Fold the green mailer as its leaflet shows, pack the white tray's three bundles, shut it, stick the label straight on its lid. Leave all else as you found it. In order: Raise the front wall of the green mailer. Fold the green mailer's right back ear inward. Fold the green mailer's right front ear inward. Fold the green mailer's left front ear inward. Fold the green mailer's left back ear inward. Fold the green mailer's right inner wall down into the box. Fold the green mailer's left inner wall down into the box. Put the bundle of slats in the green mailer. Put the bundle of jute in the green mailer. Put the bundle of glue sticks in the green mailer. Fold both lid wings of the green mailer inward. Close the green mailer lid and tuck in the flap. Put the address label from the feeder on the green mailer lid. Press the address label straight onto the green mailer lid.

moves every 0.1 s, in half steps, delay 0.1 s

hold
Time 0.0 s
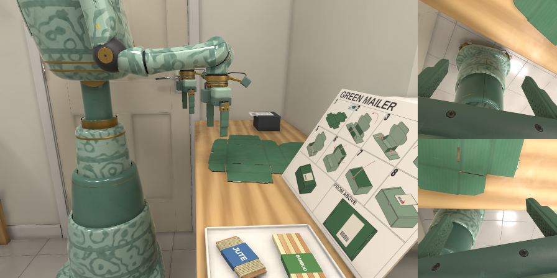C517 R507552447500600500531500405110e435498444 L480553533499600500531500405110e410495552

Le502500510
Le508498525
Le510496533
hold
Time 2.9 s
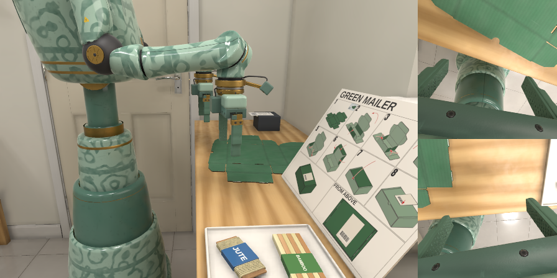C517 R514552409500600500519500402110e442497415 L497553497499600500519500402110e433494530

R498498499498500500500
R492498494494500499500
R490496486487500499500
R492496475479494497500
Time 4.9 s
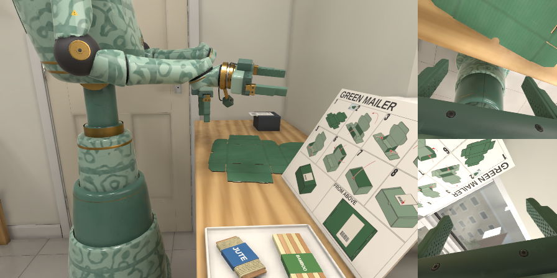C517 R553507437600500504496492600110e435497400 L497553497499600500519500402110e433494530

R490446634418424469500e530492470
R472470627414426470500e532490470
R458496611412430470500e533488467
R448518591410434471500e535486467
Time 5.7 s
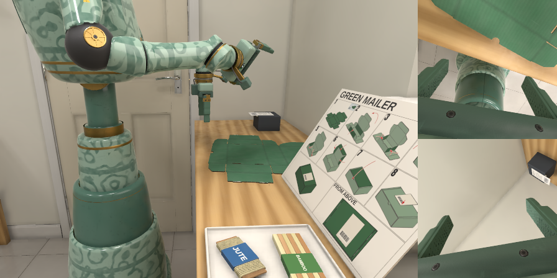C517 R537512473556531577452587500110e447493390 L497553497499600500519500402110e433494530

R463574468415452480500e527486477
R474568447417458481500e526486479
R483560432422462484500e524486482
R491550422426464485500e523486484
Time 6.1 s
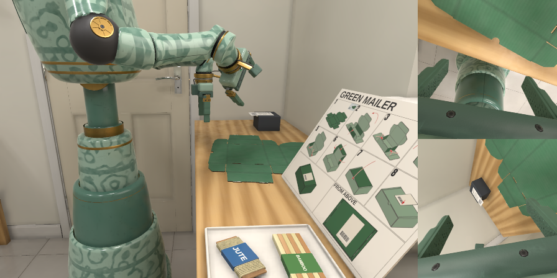C517 R531526465541564565470577443110e451490385 L497553497499600500519500402110e433494530

R497540414429468489500e521486485
R504528415436474489500e519488487
R508516416440478492500e518490489
R507508422447482495500e516490490
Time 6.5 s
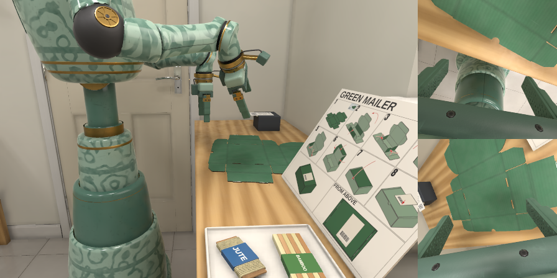C517 R530534448536586536492541409110e455488382 L497553497499600500519500402110e433494530

R509502428453486495500e512490491
R509498438462488495500e511492493
R508496451468490496500e509494496
R505494462475494498500e508496498
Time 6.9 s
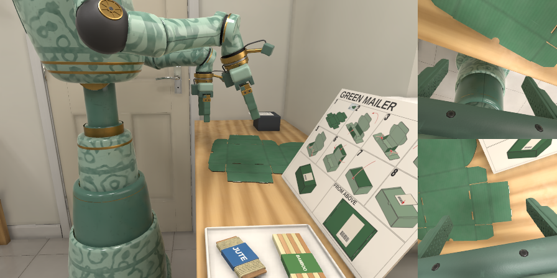C517 R532534432537593509505508400110e457486380 L497553497499600500519500402110e433494530

R504494474483496498500e504498499
R503496487
hold
hold
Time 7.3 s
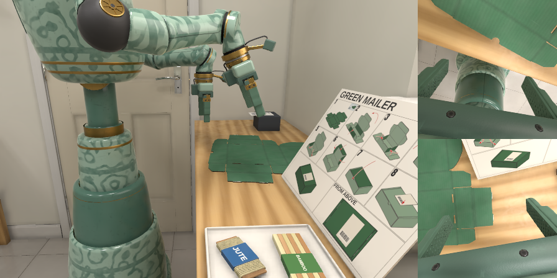C517 R533533428537593503507500400110e457485380 L497553497499600500519500402110e433494530

hold
R500500500498500500500
R500500500498500500460 L500498502500500500460
R533498510500500500460 L530490519502502491460
R580498523500500500460 L572480548503504479460
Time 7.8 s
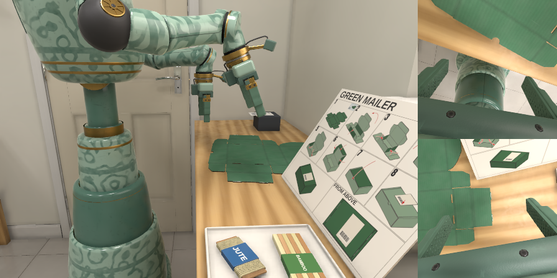C517 R533533429537593502507500400090e459485381 L498553498500600500519500402090e434494531

R600498531498500500460 L599472566503506472460
R590500529498500500460 L605470573503506472460
R554498518500500498462 L602470570503506470463
R520496505 L601466566503506470500
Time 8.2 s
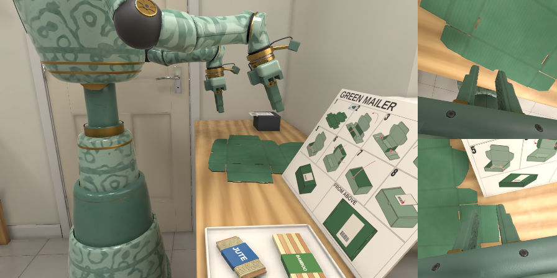C517 R552534434537593502506499400013e472483393 L519547511519598502515499401012e442490540

L599466566505506470500
L602466570504506468500
L604468569503506468500e539466540
L604466569503506470500e544462535
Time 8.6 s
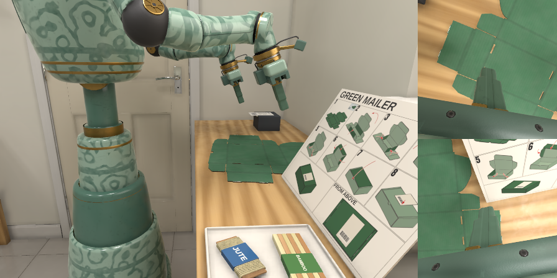C517 R553533434537593502506499400000e473483393 L540540525540592503510499401000e451484548

L601466568505506470500e544462526
L599466566505506470500e544460518
L570474549502504477500
L530486521
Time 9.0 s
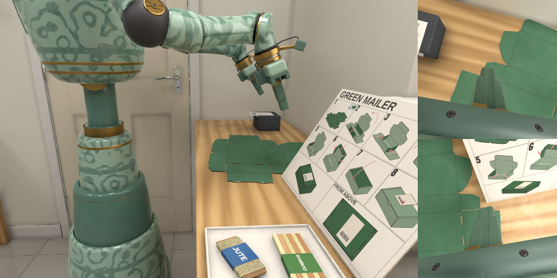C517 R553533434538593502506499400000e473483393 L562533539558581504506500400000e460476552

hold
hold
hold
hold
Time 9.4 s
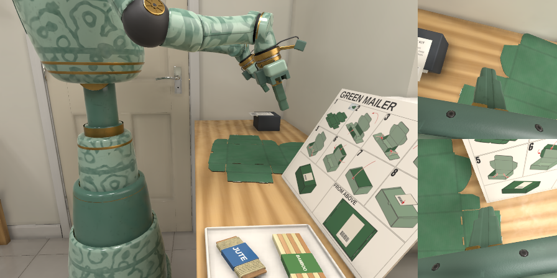C517 R553533434538593502506499400000e473483393 L564532540560580503506500400000e460476552

R500500500 L500502500
R500508500e501508504 L500508500e499510494
R500520500e498524507 L498518500e498526490
R498532500e496540509 L498532500e496542491
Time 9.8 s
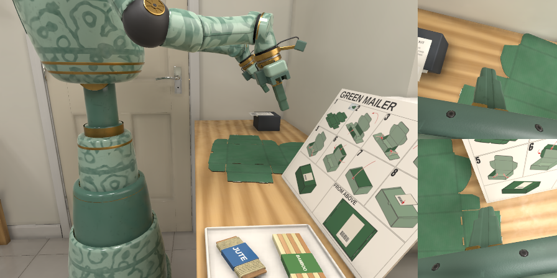C517 R553535434538593502506499400000e472485393 L564534540560580503506500400000e460478551

R498540500e496548509 L500542500e498548490
R500550500e494550510 L500552500e499550488
R500550500e496548509 L500550500e500548490
R498544500e498546507 L500544500e499548494
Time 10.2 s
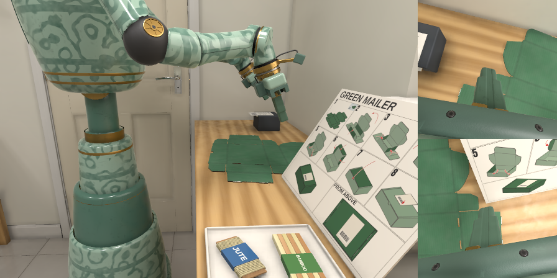C517 R553546434537593502506499400000e471495395 L564545540560580503506500400000e460488548

R498540500e499546504 L500540498e497548497
R500542500e499546504 L498540499e498548499
R500538500e499546506 L498538500e498548499
R500540500e499546506 L499540502e499548496
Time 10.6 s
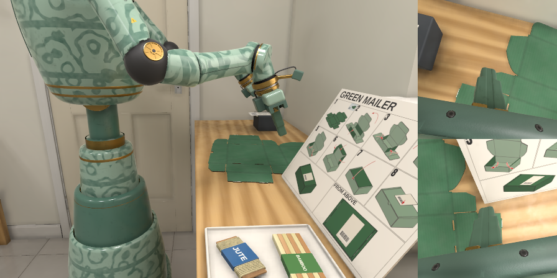C517 R553554434537593502506499400000e471505396 L563553540560580503506500400000e459498548

R498538499e499546504 L500538500e499548496
R498540499500500502500e499546504 L500540500e500548498
R498540500e499546504 L500540500e500548498
R500542500e499548504 L500540500e499550496
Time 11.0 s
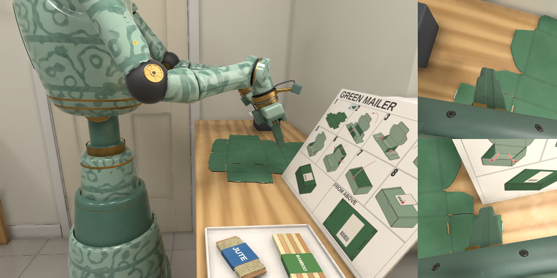C517 R553563434537593502507500400000e470515397 L563563540560580503506500400000e459509547

R500542500e497548505 L500540500e499550496
R500540500e498548507 L498542500e499550496
R498540500e498548507 L498540500e499550496
R500538500e498548507 L500538500e499550494
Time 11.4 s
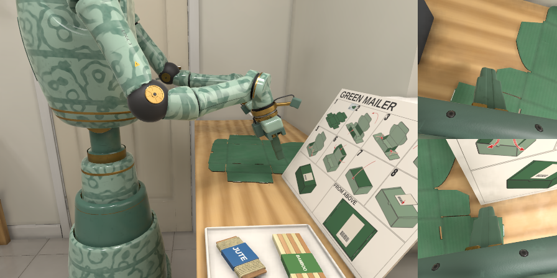C517 R553571434537593502507500400000e470525398 L563571540560580503506500400000e459519547

R500534500e498550507 L500534500e499552494
R500526500e498550509 L500526500e497554495
R500514500e497536511 L500514500e498536492
R500504500500500498500e496516509 L500502500
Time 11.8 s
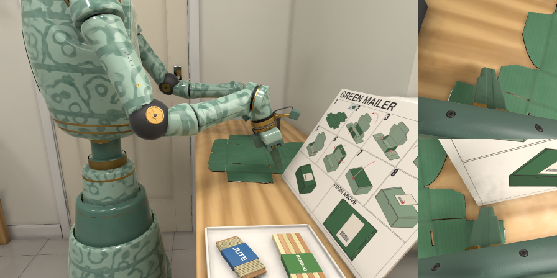C517 R553578434537593502507500400000e469535400 L564578540560580503506500400000e458529545

hold
hold
hold
hold
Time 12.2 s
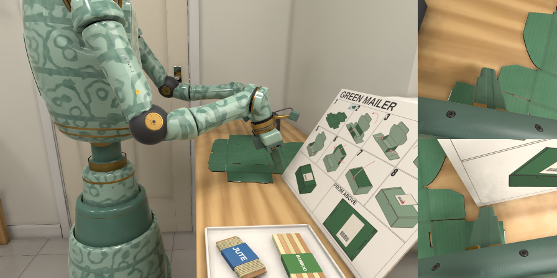C517 R553578434537593502506499400000e469535400 L564577540560580503506500400000e458529545

R500524500 L502522501500498500500
R501544498 L505540503
R503540497500502500500 L505536503
R502522500 L502520501
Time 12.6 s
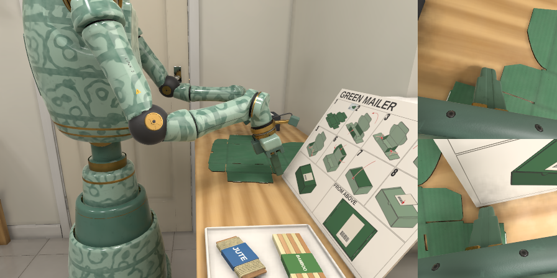C517 R554584434537593502506499400000e469535400 L564583541560580504507500400000e460528544

R498512500 L500512500
R498512500 L498510499
L500510498
hold
